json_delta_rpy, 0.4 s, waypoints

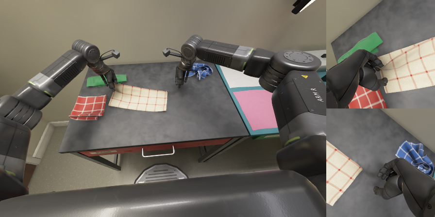R 544 -133 916, -41 10 -91, 91 -4 -42, 28, tips 15 25 124, 21 68 125, 4 68 125, -13 68 122, -28 70 109. L 550 217 916, -41 -10 -91, -91 -3 42, 27, tips 15 -26 124, 21 -68 126, 4 -68 125, -12 -68 122, -28 -71 109. Base. Head -5 56. Camera 72 -6 1410, 54 -5 -84, -9 -100 0

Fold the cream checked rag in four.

{"right": {"position": {"x": -1.7, "y": -1.2, "z": 26.0}, "rotation": {"roll": -1.9, "pitch": -6.3, "yaw": 7.6}, "thumb": {"thumb_x": -0.1, "thumb_y": -0.7, "thumb_z": -0.2}, "index": {"index_x": 0.0, "index_y": -0.1, "index_z": 0.0}, "middle": {"middle_x": 0.0, "middle_y": -0.1, "middle_z": 0.0}, "ring": {"ring_x": 0.0, "ring_y": 0.1, "ring_z": 0.0}, "little": {"little_x": 0.0, "little_y": 0.0, "little_z": -0.2}}, "left": {"position": {"x": -3.2, "y": 1.4, "z": 26.3}, "rotation": {"roll": 1.9, "pitch": -6.8, "yaw": -7.0}, "grip": 0.28, "thumb": {"thumb_x": -0.1, "thumb_y": 0.3, "thumb_z": -0.1}, "index": {"index_x": 0.0, "index_y": 0.3, "index_z": 0.1}, "middle": {"middle_x": -0.1, "middle_y": 0.4, "middle_z": -0.5}, "ring": {"ring_x": 0.0, "ring_y": -0.1, "ring_z": 0.0}, "little": {"little_x": -0.1, "little_y": 0.3, "little_z": 0.2}}, "base": {"forward": 0.0, "left": -0.2, "turn_left": 0.0}, "head": {"pan": 0.2, "tilt": 0.0}}
